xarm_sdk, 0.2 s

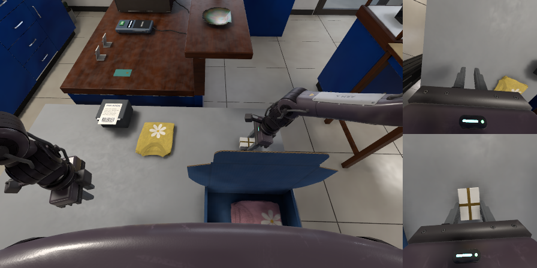R 519 -206 29, 3 29 -96, 100 -9 0, 44. L 277 324 172, 0 0 -100, 97 23 0, 20. Base. Head 0 57. Camera 125 1 720, 54 0 -84, 0 -100 0
right.set_servo_cartesian([518.8, -205.6, 29.0, 179.9, -16.8, 85.1])
right.set_gripper_position(344)
left.set_servo_cartesian([277.0, 323.8, 172.3, 180.0, 0.0, 103.4])
left.set_gripper_position(152)
base.move(0.0, 0.0, 0.0)
head.move(-0.1, 57.3)

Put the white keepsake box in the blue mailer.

right.set_servo_cartesian([519.0, -204.9, 56.9, 179.9, -16.8, 84.8])
right.set_gripper_position(331)
left.set_servo_cartesian([276.6, 323.9, 172.5, 180.0, 0.0, 103.4])
base.move(0.1, 0.1, 0.0)
